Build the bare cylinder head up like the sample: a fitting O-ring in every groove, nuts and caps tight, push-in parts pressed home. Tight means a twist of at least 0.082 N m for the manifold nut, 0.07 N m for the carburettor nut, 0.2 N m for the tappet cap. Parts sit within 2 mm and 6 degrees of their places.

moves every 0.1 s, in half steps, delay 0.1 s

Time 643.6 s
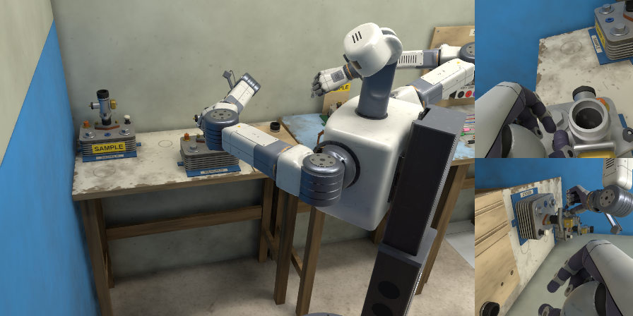C530 R578653631463572559415500448006t514532624i515562625m506543574r490540566l478539559e688601583 L479678604482594530585500553000t528461605i519441607m506457573r490460565l479461559e494635521

L494504535t488510503
L465502516t495501500r500500501
L466504484500504500500t500498499i501503498
L487504457500514500500i500501499
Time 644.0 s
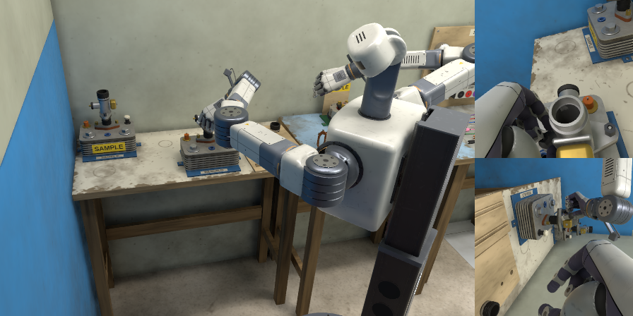C530 R579652631463571560415499448006t514532624i515562625m506543574r490540566l478539559e688601583 L478678608483594529586500552007t513470607i518439608m506457574r490460566l478461559e499635525

L518500456500522500500t503497499
L537500476500526502500t500495498e469496470
L532500505500528500500t497493497
L509500542500528500500t499498499
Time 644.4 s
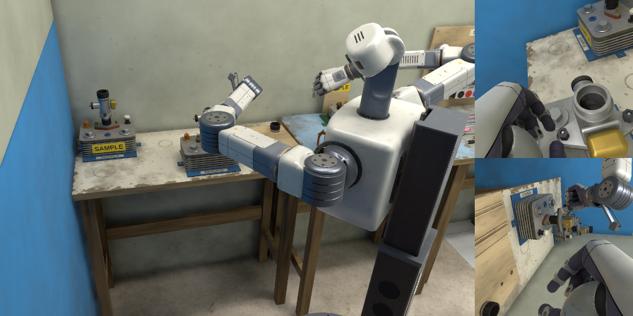C530 R579652631463571560415500448006t514532624i515562625m506543574r490540566l478539559e688601583 L483679603488594532593500535003t518466606i518439607m506457574r490460566l478461559e490635517

L484502548500528500500t499500500
L466500533500530500500
L465500494500528500500i500503499
L479496458502528500500t501501500
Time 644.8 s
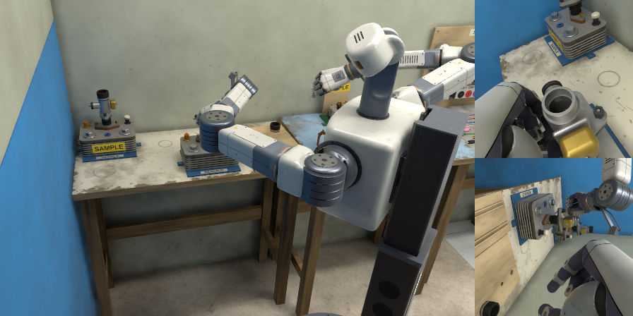C530 R579652631463571560415500448006t514532624i515562625m506543574r490540566l478539559e688601583 L479679609493594533598500519004t516466606i518439607m506457574r490460566l478461559e490634517

L505500450502526498500
L525502464500526500500e467496456
L530504493500522500500t494496498i500500501
L522500536
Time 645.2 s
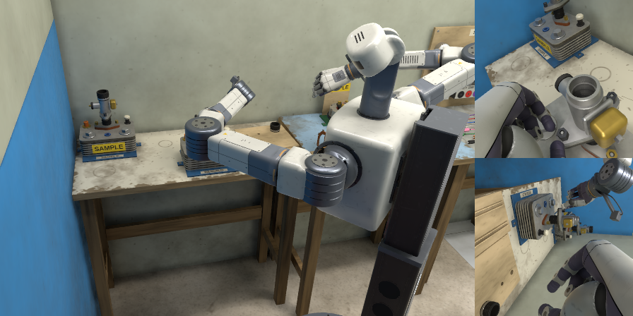C530 R579652631463571560415500448006t514532624i515562625m506543574r490540566l478539559e688601583 L481679602499594534600500501004t518468607i518440607m506457574r490460566l478461559e482635506

L506500546500498498500t500501500i500498500
L494500521500482498500
L487502492500476500500
L489498484t500501500
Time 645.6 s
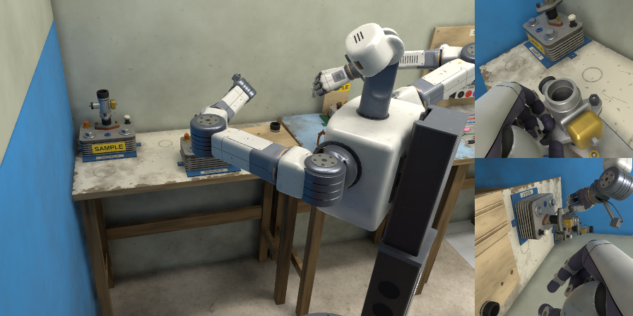C530 R579652632463571560415499448006t514532624i515562625m506543574r490540566l478539559e688601583 L481679607498594534600500507006t518468606i518438608m506457574r490460566l478461559e485635511

hold
hold
hold
hold
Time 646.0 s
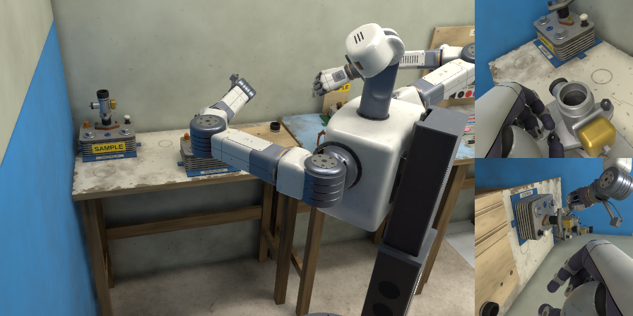C530 R578652631463571560415500448006t514532624i515562625m506543574r490540566l478539559e688601583 L480679605497594535600500509006t518468606i518438608m506457574r490460566l478461559e485635511

hold
L500500498500494500500
L500500500500488500500
L500502502500482502500
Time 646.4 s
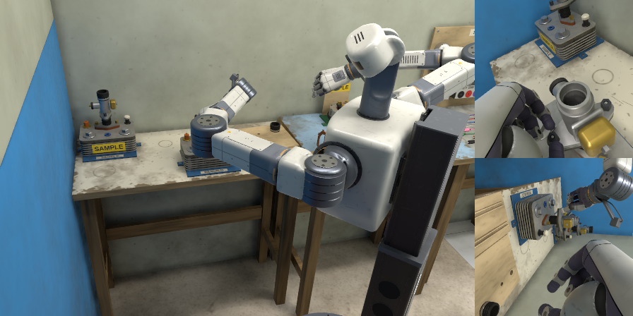C530 R579652631463571560415500448006t514532624i515562625m506543574r490540566l478539559e688601583 L480678605496594535599500512006t518468606i518438608m506457574r490460566l478461559e485635511

L500502500502478502500
L502500498504470503500e520494524
L500500498504466503500
L502500500504464503500
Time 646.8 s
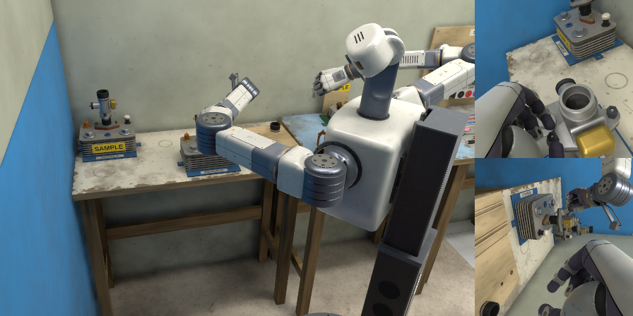C530 R579652631463571560415500448006t514532624i515562625m506543574r490540566l478539559e688601583 L480678605487593535595501532006t518468606i518438608m506457574r490460566l478461559e490634516

L502502500506464503500
L502500500506468501500
L500500500506474501500
L500500500506480501500
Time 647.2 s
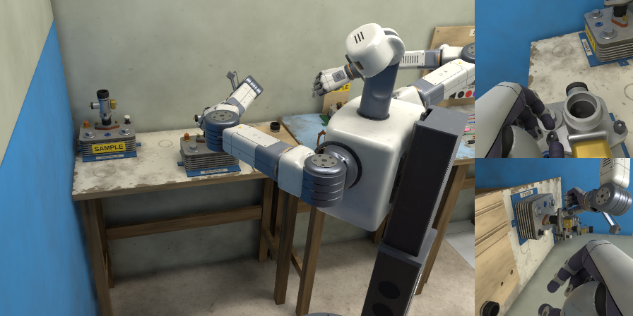C530 R579652631463571560415500448006t514532624i515562625m506543574r490540566l478539559e688601583 L480679605480592535586500550006t518468606i518438608m506457574r490460566l478461559e494636521

L500500500504486503500t500495500i500505500
L500500500502492500500
L500500500500498500500t500497500
Lt500502500i500501500
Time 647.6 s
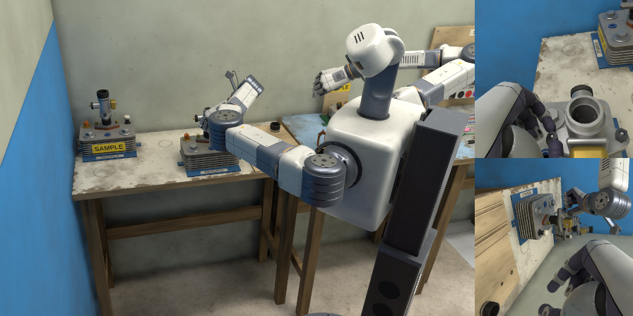C530 R579652631463571560415500448006t514532624i515562625m506543574r490540566l478539559e688601583 L480679606476591535582499558002t518466607i518441608m506457574r490460566l478461559e496636523

Lt501494496i502508496m500500498r500500499l501500499
L500500500500502500500t502484490i503515490m500500497r500500497l501500497
L500500500t503478486i504519486m500500497
L500500500500508500500m500500497r500500497
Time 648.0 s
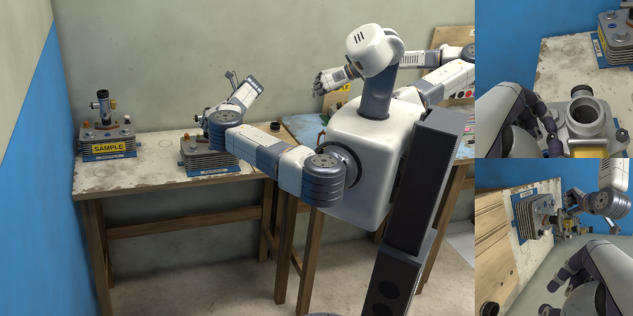C530 R579652631463571560415500448006t514532624i515562625m506543574r490540566l478539559e688601583 L480679605476591535582500557001t518465606i520443608m506457572r490460564l479461558e496636523

L500500500500512500500t502478486i503520486m500500497r500500497l501500498
L500500500500514500500m500500497l501500498
L500500500500514500500m500500497r500500497l500500498
L500500500500510500500m500500497r500500497l500500498
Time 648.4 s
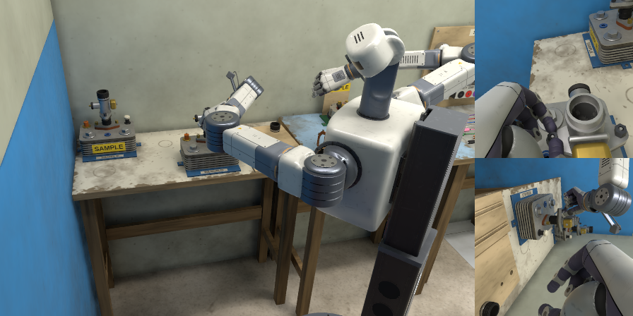C530 R579652631463571560415500448006t514532624i515562625m506543574r490540566l478539559e688601583 L480679605479591537587500549000t519465606i519442608m507457568r490460561l479461555e493636520

hold
Lm500500497r500499498l500499498
L500500502500502500500
hold
Li504521485m500499498r499499499l500499499
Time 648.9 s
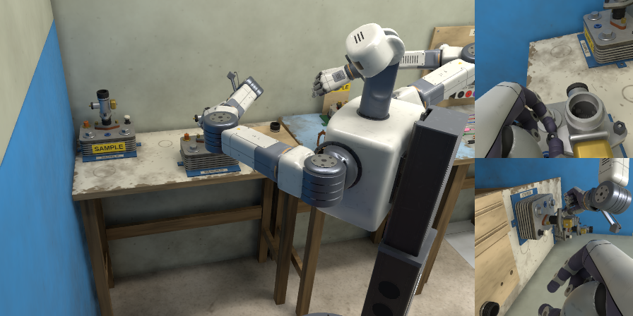C530 R579652631463571560415500448006t514532624i515562625m506543574r490540566l478539559e688601583 L480679605480591537588500548000t519465606i519442608m507457565r491460558l479460552e493636520

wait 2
Lt501488494i502512494
Lt501500500i500501500m500501501r501500500l500501500
Lt500502500i500498500
Lt500504500i500496500
hold
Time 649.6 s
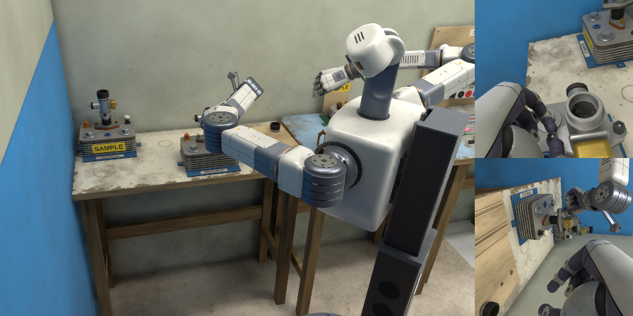C530 R579652631463571560415500448006t514532624i515562625m506543574r490540566l478539559e688601583 L480678606480591537588500547003t519466607i519441608m507457564r491459557l478460552e493636520

Li500497500m500500501r500501501l500500501
L500500498t499501500i499498500m500500505r499501502l501501503
Lt499500500m500500506r499501506
Lm500500506l501501506
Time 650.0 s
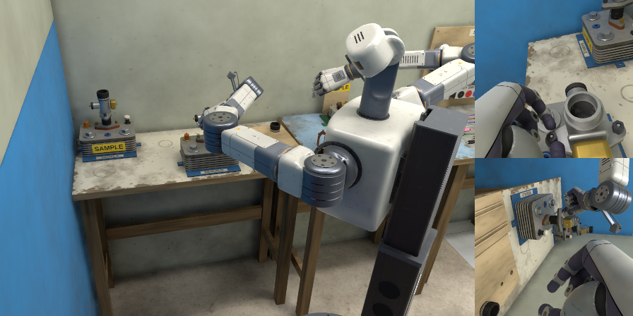C530 R579652631463571560415500448006t514532624i515562625m506543574r490540566l478539559e688601583 L480679606480591537588500547007t519469607i519438608m507457565r491460558l478460553e493636520

Lm500500506
Lr500500502
Lr500500502
Lr500500502l500500501
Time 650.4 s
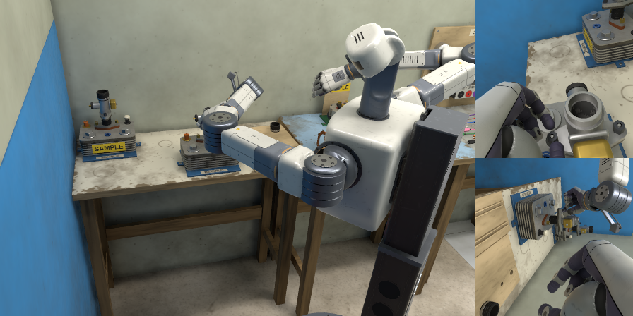C530 R579652631463571560415500448006t514532624i515562625m506543574r490540566l478539559e688601583 L480679606480591537588500547007t518469607i518437608m507457573r490460564l479461558e493636520

hold
Lr500500501
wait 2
L500500500500504500500
L498500500498510500500
L498500500496518499500
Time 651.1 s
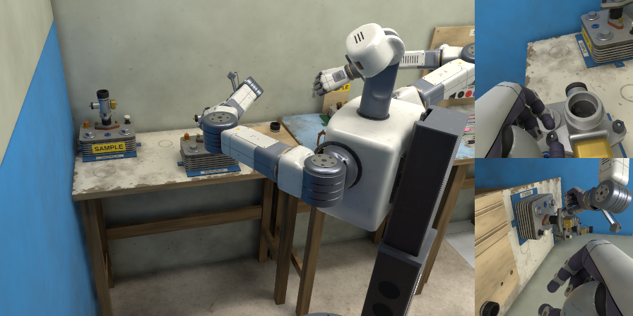C530 R579652631463571560415500448006t514532624i515562625m506543574r490540566l478539559e688601583 L480679606481591537589500546007t518469607i518437608m507457574r490460566l479461559e492636519

L498498500494524499500
L500498500494528499500e479486478
L498500500494532497500
L500500500494536497500
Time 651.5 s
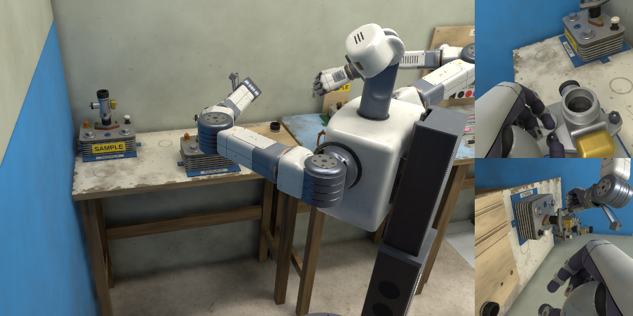C530 R579652631463571560415500448006t514532624i515562625m506543574r490540566l478539559e688601583 L480678606487592537595501530007t518469607i518437608m507457574r490460566l479461559e489635516

L498500500494536497500
L498500500496532499500
L498500500498526500500
L500500502498520500500
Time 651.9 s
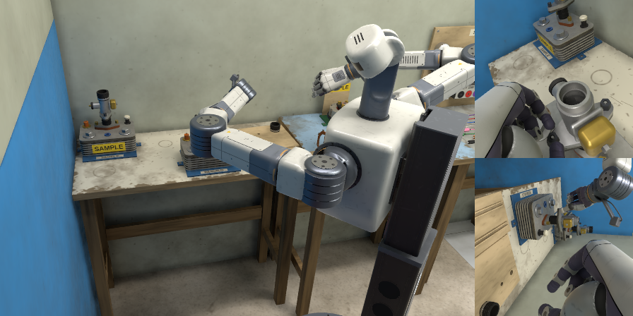C530 R579652631463571560415500448006t514532624i515562625m506543574r490540566l478539559e688601583 L480679605497594535600501506007t518469607i518437608m507457574r490460566l479461559e485634510

L500500502498514498500i500501499
L500500510500510498500t500496498i501504498
L499500518500504500500t500499500i500501500
L491500519t500495498i500504498m500500499r500500499l500499499
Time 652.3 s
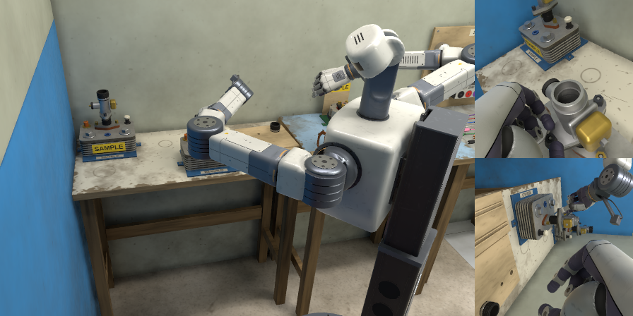C530 R579652631463571560415500448006t514532624i515562625m506543574r490540566l478539559e688601583 L480679607501594534600500497004t518467606i518439607m507457574r490460566l479461559e483635508

L482500511t500492497i501507497m500500497r500500497l501500498
L481500481t501490495i502509495l501500497e485496479
L491500456t499503501i499497502m500500502r500500502l500500501e471496456
L514504456t498507503i499493504m500500502r500500502l500500502e479496470
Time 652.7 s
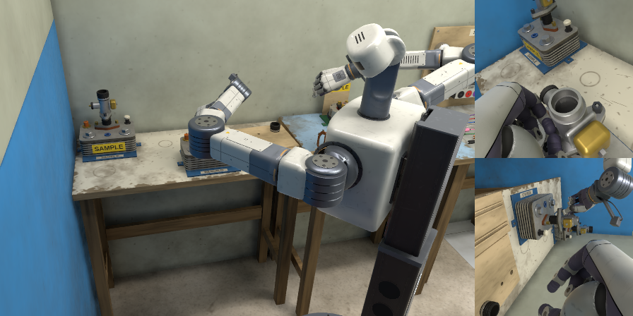C530 R579652631463571560415499448006t514532624i515562625m506543574r490540566l478539559e688601583 L478678606501594535600500497000t521459603i520446604m507457571r490460563l479461557e483634509

L537506474t493510504m500500502l500500502
L541502507t491512505i500498501m500499501r500500501
L531500532t488517506
L499502528t487518506
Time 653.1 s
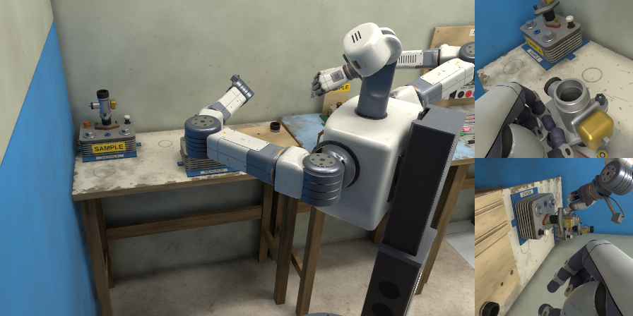C530 R578652631463571560415500448006t514532624i515562625m506543574r490540566l478539559e688601583 L482679606501594534600499498001t522463605i518438608m507457574r490460566l479461559e482634508

L467502515502500500500t496502500
L463504477500490500500t500496499
L486502453500480500500t502494498i499498501e482496475
L519500459500474500500t501495498e498494500
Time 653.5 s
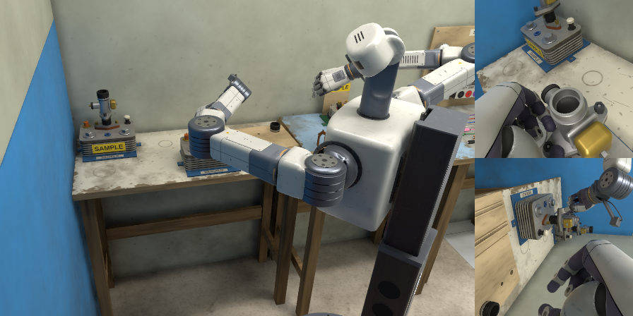C530 R578652631463571560415500448006t514532624i515562625m506543574r490540566l478539559e688601583 L478679606500594534600500501009t519472608i518440608m507456574r490460566l479461559e484635509

L536500482500470500500t497493497
L528500525500472500500
L503502553498472500500t500499500
L477502541500474500500
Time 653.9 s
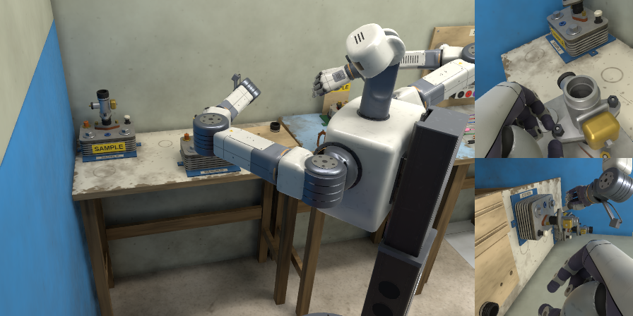C530 R578652631463571560415500448006t514532624i515562625m506543574r490540566l478539559e688601583 L482679605493594534598500521005t517466606i518437609m507456574r490460566l479461559e487634513

L464502506500474500500
L478498464500472500500t500501500i500501500
L507498448500472500500t501500500
L534502467500472500500e508502510
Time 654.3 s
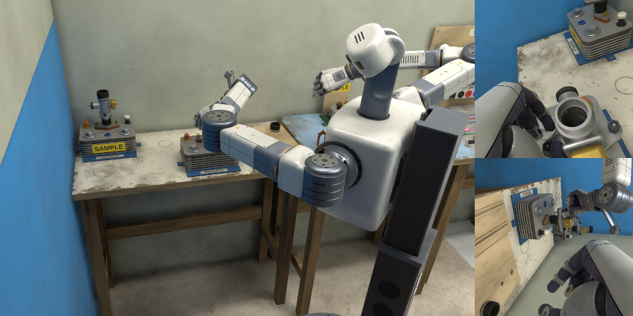C530 R579652631463571560415500448006t514532624i515562625m506543574r490540566l478539559e688601583 L478678605487594532592499539007t521470608i518439608m507456574r490460566l479461559e492635518

L537500498500474502500t496496497e533498532
L517498533500484500500e549494545
L488500547498496500500t500501500i500498500
L477500528502514500500i500499500
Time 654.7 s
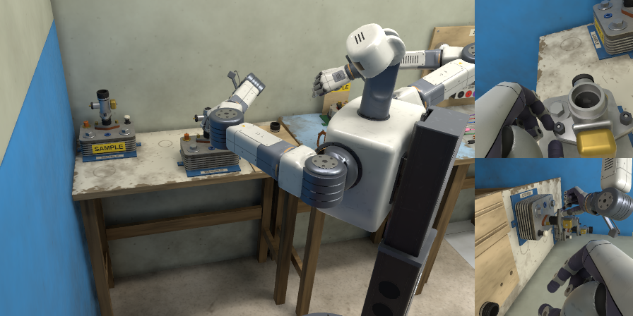C530 R579652630463571560415500448006t514532624i515562625m506543574r490540566l478539559e688601583 L483678604482594529585500553005t517466606i518436608m507456574r490460566l479461559e496635523

L479506503500526500500
L491506484500520500500t500501500i500502499
L499498484t500501500
L503496492500502500500
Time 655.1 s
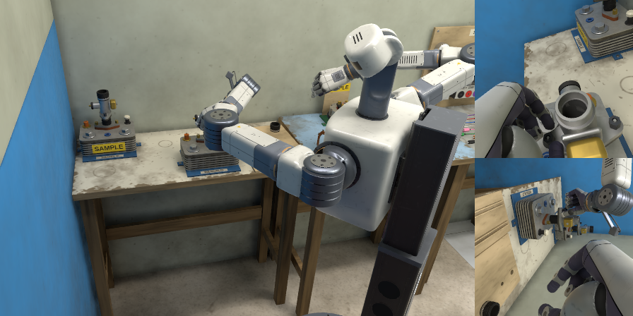C530 R578652631463571560415500448006t514532624i515562625m506543574r490540566l478539559e688601583 L479679606486594531591500542007t518468606i518437608m507456574r490460566l479461559e493635520

hold
hold
hold
hold
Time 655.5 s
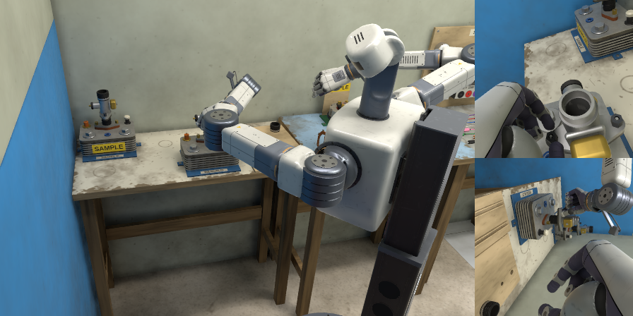C530 R579652631463571560415500448006t514532624i515562625m506543574r490540566l478539559e688601583 L480679606486594531591500541007t518469606i518437608m507456574r490460566l479461559e493635520

L500498498
L500500500
hold
hold
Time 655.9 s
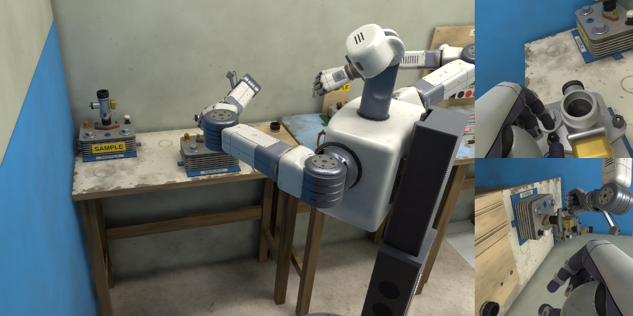C530 R579652631463571560415500448006t514532624i515562625m506543574r490540566l478539559e688601583 L480679605486594531591500541007t518469606i518437608m507456574r490460566l479461559e493635520

hold
L500500498500498500500
L500500500500494500500t500495500i501505500
hold
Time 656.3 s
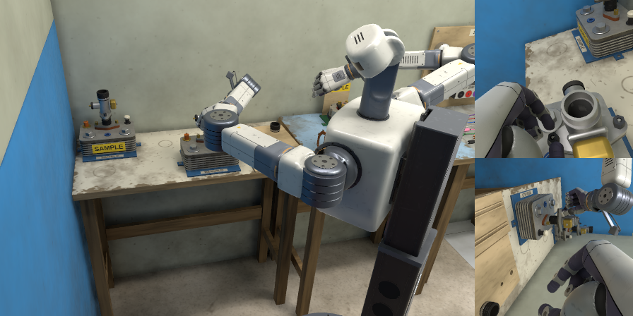C530 R579652631463571560415500448006t514532624i515562625m506543574r490540566l478539559e688601583 L480679605485594531591500542007t518469606i518437608m507456574r490460566l479461559e493635520

Li501505500
Lt500502500i500505500
L498500498500502500500i500501500
Lt501493495i501507495m500500498r500499499l500500499
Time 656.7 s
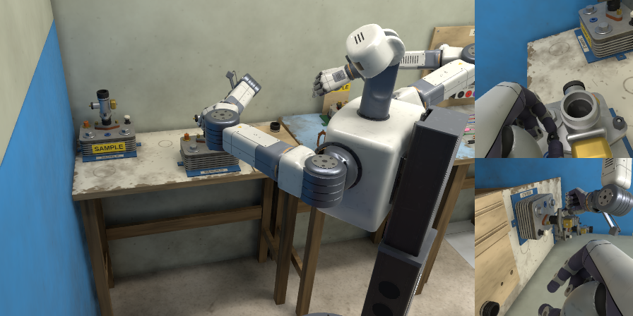C530 R579652631463571560415500448006t514532624i515562625m506543574r490540566l478539559e688601583 L480679605485594531590500544002t517467607i518443608m507456574r490460566l479461559e494635520

L500500500500504500500t502483490i503513490m500500497r500500497l500500498
L500500500500516500500t503477486i504518487m500500497l501500497
L498500500500530500500t503479487m500500497r500500497
L498500500500538500500t502478486i504520487m500500497r500500497l501499497
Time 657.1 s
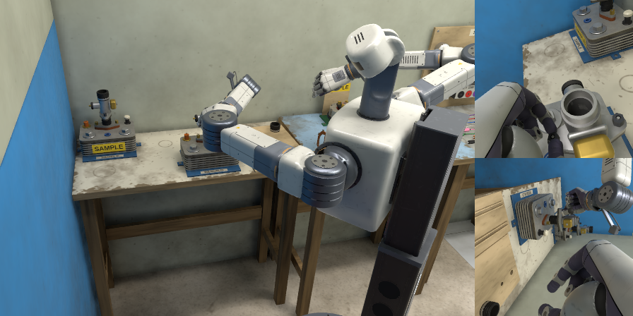C530 R579652631463571560415500448006t514532624i515562625m506543574r490540566l478539559e688601583 L480679605487594532593500537001t518466606i519444607m507456571r490460563l479461557e492635519

L498500502500536500500i504520486m500500497r500500497e470492464
L498500502500524498500m500500497r500500497l500500498
Lt501477485m500500497r500500497l500500498
hold
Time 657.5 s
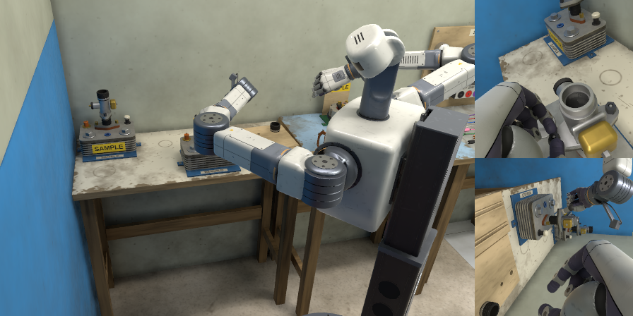C530 R579652631463571560415500448006t514532624i515562625m506543574r490540566l478539559e688601583 L480679605494594534598500517001t519466607i519444608m507456567r490460560l479460554e487634513

L500500502500502500500m500500497r500499498l500499498
hold
hold
Lt500488493i502511494
Lt500500499i500501500m500500501r500501501l500501501
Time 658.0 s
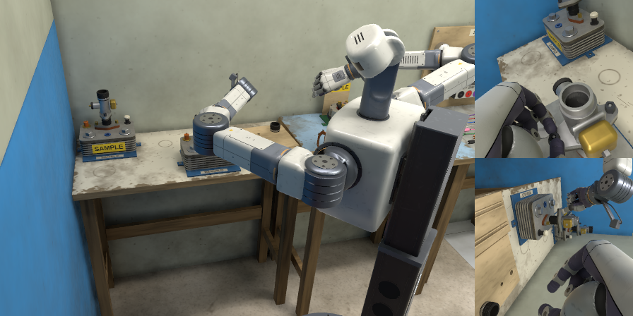C530 R579652631463571560415500448006t514532624i515562625m506543574r490540566l478539559e688601583 L480679605495594534599500517001t519465607i519444608m507456564r491459558l479459552e486634513

Lt500502500i500498500
Lt500505501i500496500
Lt500504500i500495499
Li500497500
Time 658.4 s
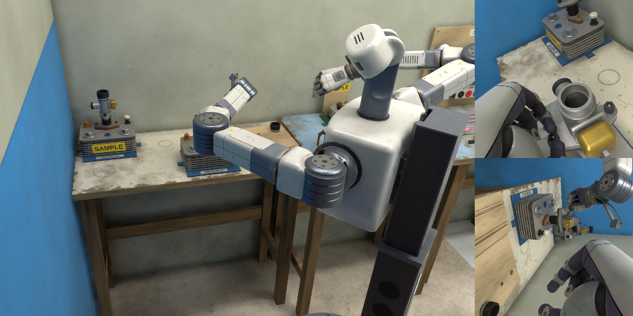C530 R579652631463571560415500448006t514532624i515562625m506543574r490540566l478539559e688601583 L480679605495594534599500516004t519468607i519442608m507456565r491460559l478460553e486634513

Lt499499499i499497500m500501504r500500503l500500503
Lm500500506
Lm499500506r500500503
Lt499499500m499500505r500500502l500500502
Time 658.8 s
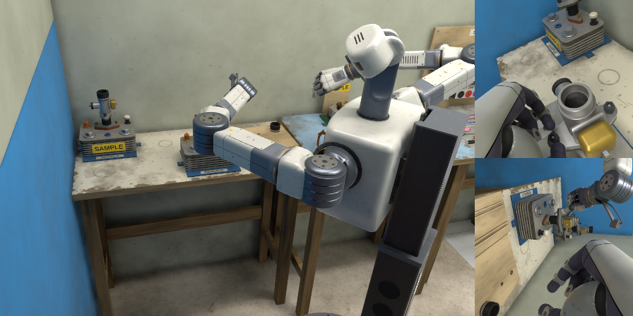C530 R579652631463571560415500448006t514532624i515562625m506543574r490540566l478539559e688601583 L480679605495594534599500516007t519469607i518438608m507457569r491461561l478461555e486634513

Lm500500502r500500502
Lm500500502r500500502l501500502
L500494500r500500502
L501484496l500500502
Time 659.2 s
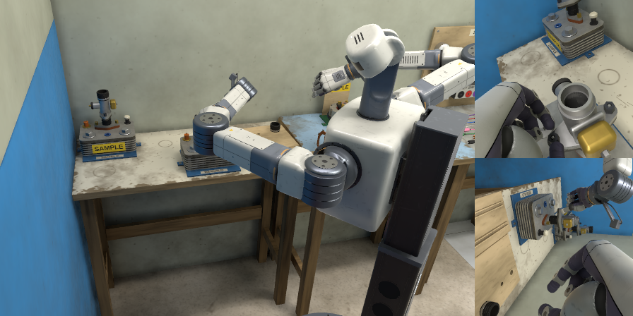C530 R579652631463571560415500448006t514532624i515562625m506543574r490540566l478539559e688601583 L480679605495594534599500516007t518469607i518437608m506457573r491461563l478461557e486634513

L501476494m500500501r499500502l500500502
L501474492r499499501
L501480494r500499501
hold
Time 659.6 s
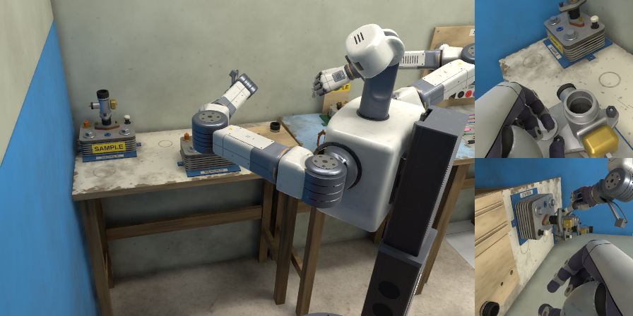C530 R579652631463571560415500448006t514532624i515562625m506543574r490540566l478539559e688601583 L480674604495594534599500516007t518469607i518437608m506457574r490460566l479461559e485632512

hold
hold
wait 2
L500500502
hold
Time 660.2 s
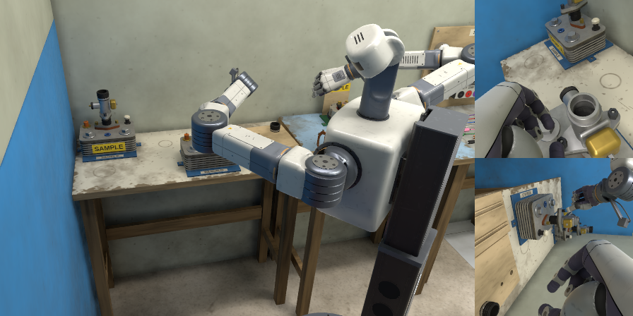C530 R579652631463571560415500448006t514532624i515562625m506543574r490540566l478539559e688601583 L480673604495594534599500516007t518469607i518437608m506457574r490460566l479461560e485631512

hold
hold
hold
Re492478497
Re487460492
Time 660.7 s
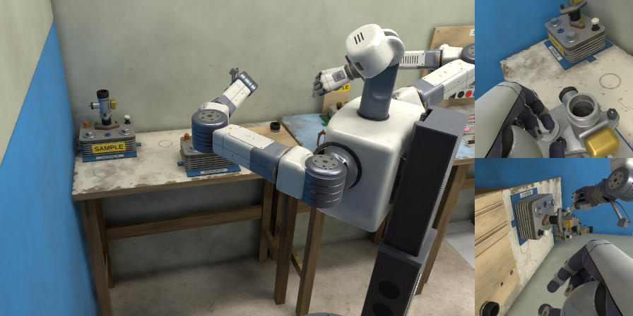C530 R579652631463571560415500448006t514532624i515562625m506543574r490540566l478539559e688601583 L480673604495594534599500516007t518469607i518437608m506457574r490460566l479461560e486631512

Re484454489
Re484462489
Re485470491
hold
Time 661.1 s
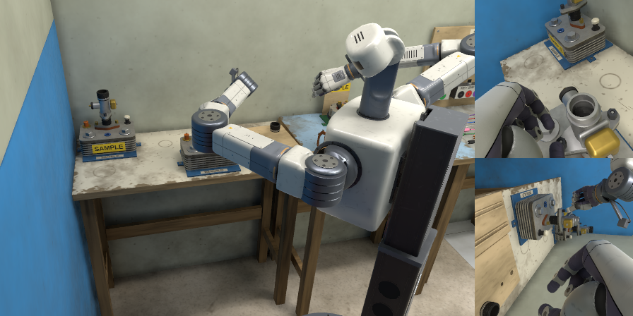C530 R579652631463571560415500448006t514532624i515562625m506543574r490540566l478539559e685593581 L480674604495594534599500516007t518469607i518437608m506457574r490460566l479461560e486631512

hold
hold
R497488506496500499500t501488500i500511500 L500484498
R490480512492500497500t501481500i500519500e495502517 L497468491500502502500
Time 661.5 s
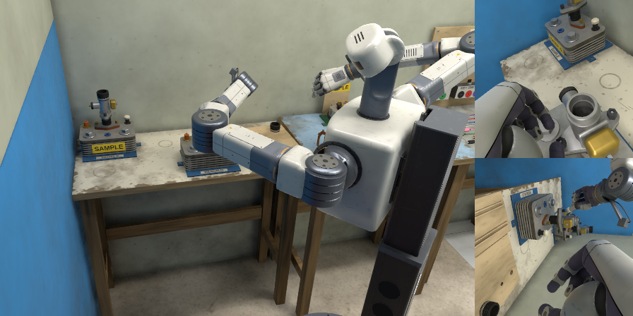C530 R578651631463572559415499448009t515529624i515564625m506543575r490540566l478539559e684591581 L480673604495594534599500516007t518469607i518437608m506457574r490460566l479461560e486631512

R475496530487500492500e481506553 L491458470498508502500
R461524548482502489500t500490500e462520591 L485460445495512503500
R448550564474502485500e443530616 L475466419491514503500
R441564573470502483500 L470472402491516505500
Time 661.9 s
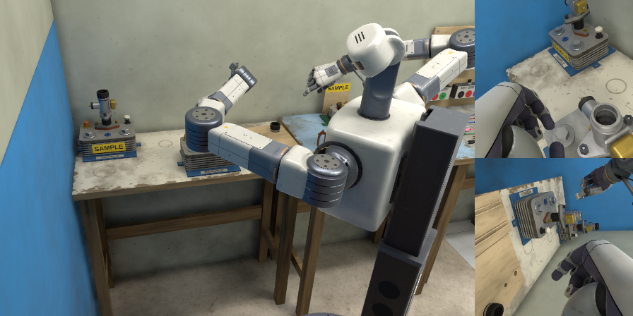C530 R573653638468579552414499448034t515513624i515581625m506543575r490540566l478539559e680593591 L478665596495595532599502511007t518469607i518437608m506457574r490460566l479461560e482627506

R438572577469502480500 L468476393491518503500
R441570571470502483500 L470478393491518503500e458486391
R456556555476502488500e443582582 L478482417493514503500e472484414
R473538540485502491500e463570552 L486488443496508501500
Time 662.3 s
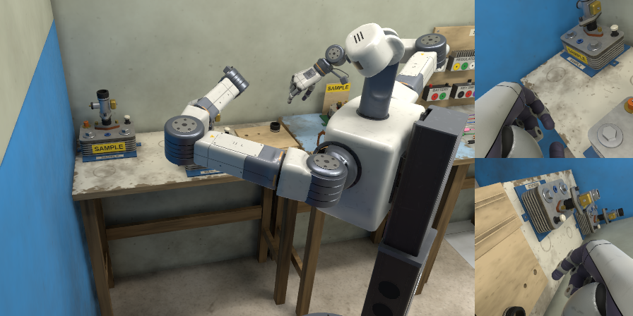C530 R561668652479592533414499449035t515512624i515581625m506543575r490540566l478539559e665604615 L472660575496596527600505499007t518469607i518437608m506457574r490460566l479461560e472625486

R481526529489502494500 L491492460496506501500
R481524525491500494500 L490490462496506501500
R481526527491500492500e461518526 L488492461496506501500
R479528529489502492500 L487492459496506499500
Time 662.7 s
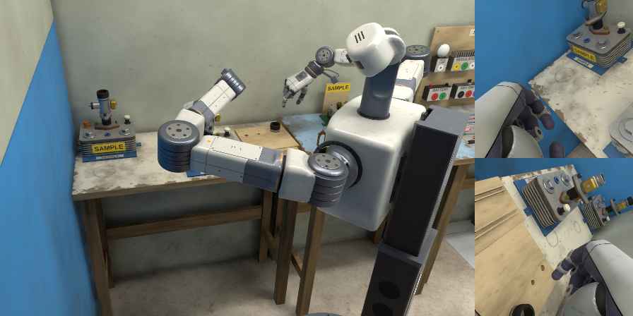C530 R557675659485596525413499450035t515512624i515581625m506543575r490540566l478539559e656616625 L469658565496597525600506493007t518469607i518437608m506457574r490460566l479461560e469623473

R472534534485502491500 L484490449496508501500
R467540541483502491500 L482486438496510501500
R462548544482500489500 L479486432496512501500e497492422
R462554544480500488500 L475484419494514501500e502490407
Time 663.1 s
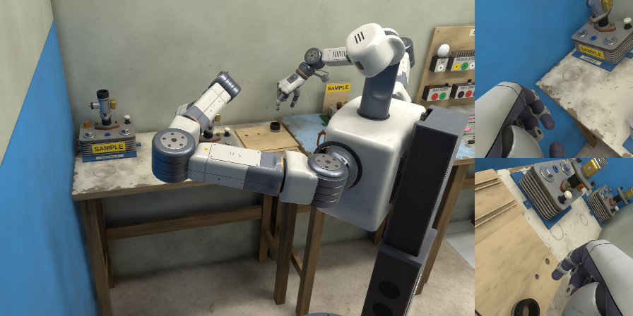C530 R552681665491598515413499452035t515512624i515581625m506543575r490540566l478539559e644612629 L467656555496597522599507488007t518469607i518437608m506457574r490460566l479461560e468623464

R464560543480502488500 L472480402491516503500e507496388
R474558532484502489500 L468476389491518503500e517500377
R485546518487502492500 L469476385492518501500e526504373
R495526507493500495500 L469478387492518501500e535506378
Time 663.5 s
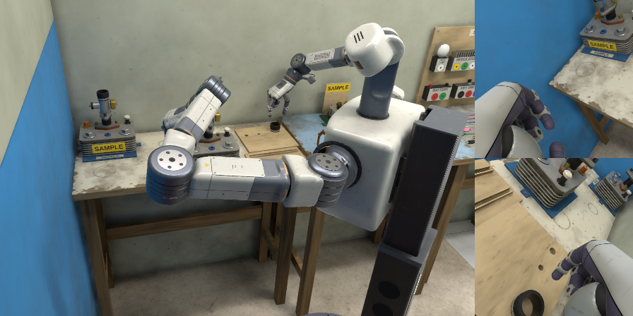C530 R546693672499600501412500452035t515512624i515581625m506543575r490540566l478539559e620615635 L460652532497599517596507475007t518469607i518437608m506457574r490460566l479461560e471622436

L469476387491520503500
L469476387492520501500
L471476387492518501500
R500502500 L469476387492518501500
